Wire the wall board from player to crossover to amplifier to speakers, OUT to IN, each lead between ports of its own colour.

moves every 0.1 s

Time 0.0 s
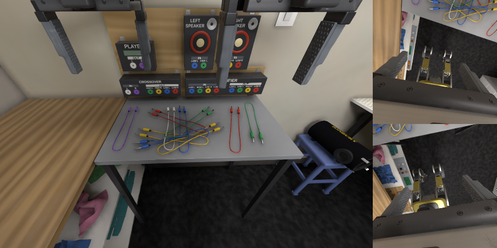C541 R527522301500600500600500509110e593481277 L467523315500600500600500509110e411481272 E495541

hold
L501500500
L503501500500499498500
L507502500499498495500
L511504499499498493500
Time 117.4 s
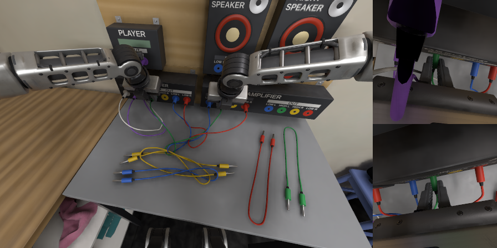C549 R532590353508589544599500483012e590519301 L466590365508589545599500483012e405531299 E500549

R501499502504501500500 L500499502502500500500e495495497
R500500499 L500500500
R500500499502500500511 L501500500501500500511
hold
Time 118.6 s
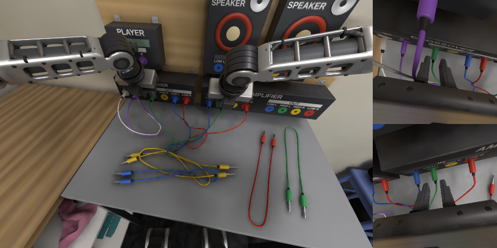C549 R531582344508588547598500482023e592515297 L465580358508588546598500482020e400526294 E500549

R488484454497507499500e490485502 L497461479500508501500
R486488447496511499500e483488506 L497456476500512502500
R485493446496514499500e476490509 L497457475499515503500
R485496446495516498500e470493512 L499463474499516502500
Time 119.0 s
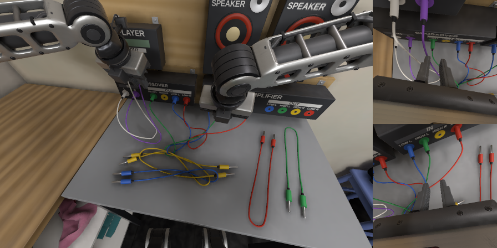C549 R525577323516590541595498468023e586509299 L464563348513589545594503466020e394518289 E500549

R485497445494518498500e466494512 L502471472499517502500
R484498444494518499500e464495511 L507488469499517502500
R484497445494516500500e464496509 L512506468499517501500
R485497445495513500500e463496507 L515518470498517501500
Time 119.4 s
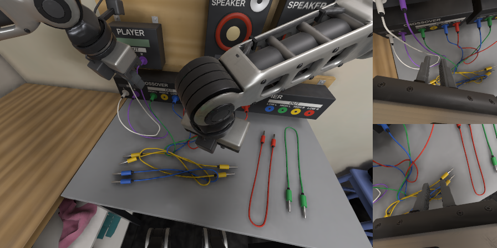C549 R518575299526592529584493446023e571507304 L467557335522589539582505444020e390516284 E500549

R487498446496509500500 L515525473498517501500
R492498457498505500500 L516528473498517500500
R497498470e480492499 L516529472498517499500
R499500484499501500500e490491498 L517531470497517500500
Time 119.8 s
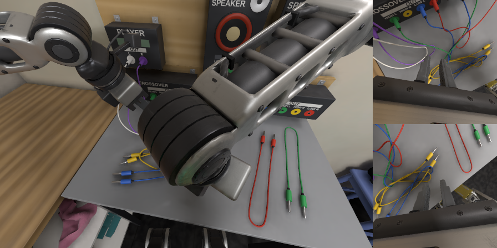C549 R515574281529593524579492439023e558504305 L474568323530590530565503424020e389521284 E500549

L518532469497516500500
L519533468498513499500e507513507
L518532468498509500500e507513509
R500500500 L514525474499505500500e508510509
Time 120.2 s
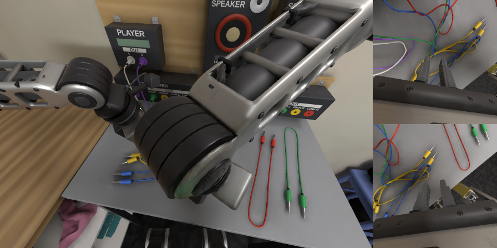C549 R515574279529593523578491439023e557503304 L481583309535591521549501413020e391528287 E500549

L509518482
L504509491500501500500
hold
hold
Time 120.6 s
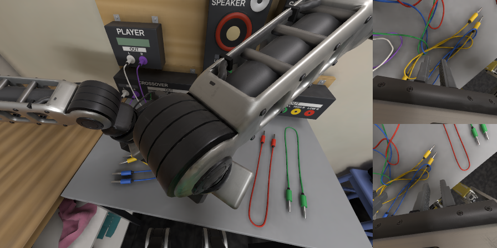C549 R515574279529593523578491439023e557503304 L484587304536591519547500412020e393529289 E500549

hold
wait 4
B500500497
B500500487
B500500472
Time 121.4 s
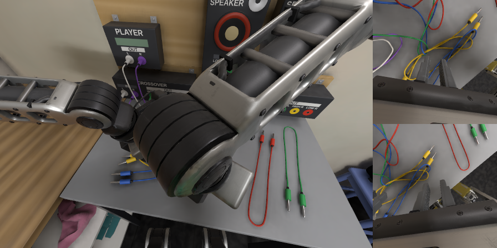C549 R515574279529593523578491439023e558503304 L484587305536591520547500412020e393529289 E500549

R501500500 B500500458
B500500446
B500500437
L501500501 B500500431
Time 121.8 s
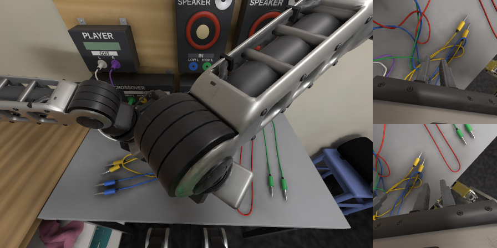C549 R515574279529593523578491439023e558503304 L484587305536591519547500412020e393529289 E500549

B500500427
B500500427
B500500431
B500500438
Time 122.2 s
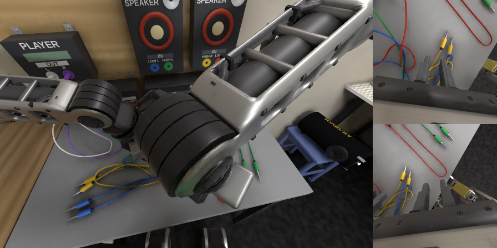C549 R515574279529593523578491439023e557503304 L484587305536591519547500412020e393529289 E500549

B500500446
B500500458
L499500499 B500500472
B500500486
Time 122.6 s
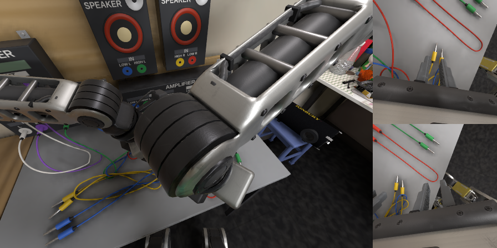C549 R515574279529593523579491439023e557503304 L484587305536591519547500412020e393529289 E500549

R499500500
L499500500
hold
hold
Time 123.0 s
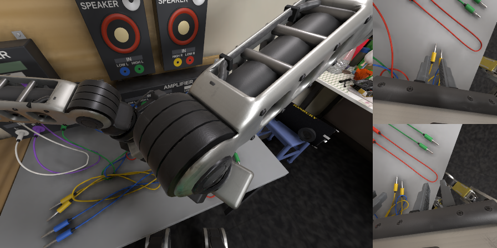C549 R515574279529593523578491439023e557503304 L484587305536591519547500412020e393529288 E500549

hold
L499507500
R500499501 L498515500
R499499502499499500500 L498524499
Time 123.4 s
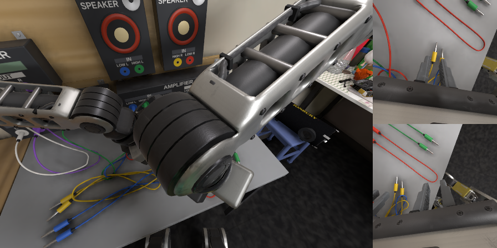C549 R515574280529593523579491439023e558503304 L483591305536591520547500412020e392531288 E500549

L499530499
L500526499
L501518500
L501509500
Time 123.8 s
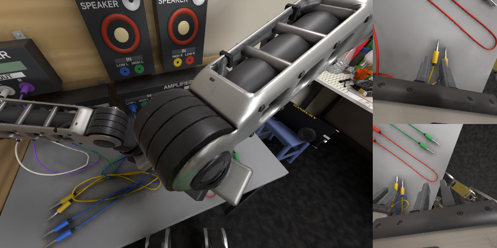C549 R515574280529593523579490439023e558503304 L483601304536591520547500412020e393537288 E500549

L501503500
hold
L500500500
L500501500
L502508501499501500500
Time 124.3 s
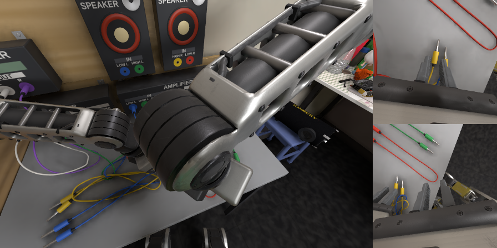C549 R515574280529593523579490439023e558503304 L484602304536591519547500412020e393538288 E500549

L504516503499502499500
L504517503500502499500
L503513501
L502507500
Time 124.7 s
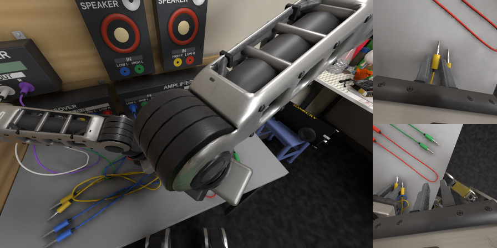C549 R515574280529593523579490439023e558503304 L485608305537591518545499411020e395542289 E500549

L500503500
hold
L500502501500500500480
hold
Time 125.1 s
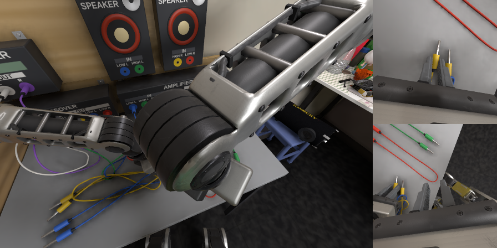C549 R515574280529593523579490439023e558503304 L485608306537591519545500411012e395542289 E500549

hold
hold
L500501499
L499493499499500500500
L496483499499499500500e495486499
